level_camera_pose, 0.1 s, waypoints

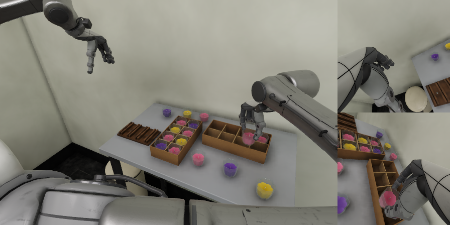R 246 421 544, -1 100 0, -29 0 96, 29, tips 13 18 134, 16 78 135, 7 48 68, -11 46 61. L -273 226 752, 0 100 0, -33 0 -94, 104, tips 9 10 133, 25 -112 135, 6 -113 135, -11 -113 131. Base. Camera 1339, -3 52 85, 100 6 0
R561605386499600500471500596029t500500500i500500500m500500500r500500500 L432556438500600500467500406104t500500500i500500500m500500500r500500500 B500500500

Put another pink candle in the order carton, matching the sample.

R560607393500600500471499596014t500515498i502486497 L431556438500600500467500406104
